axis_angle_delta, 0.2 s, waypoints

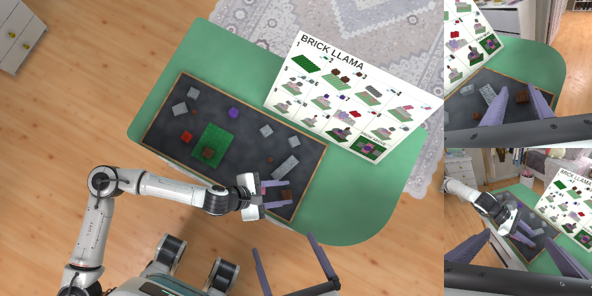R 390 -182 1059, 60 51 -62, 64 -77 0, 128. L 534 -168 869, 42 -70 -58, -86 -52 0, 46. Camera 418 -13 1877, 16 8 -98, 40 -92 -1

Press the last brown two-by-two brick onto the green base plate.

right position: 0.0 0.0 0.0
left position: -0.1 -1.0 -0.8; rotation: -0.22 -0.10 -0.97 2.1
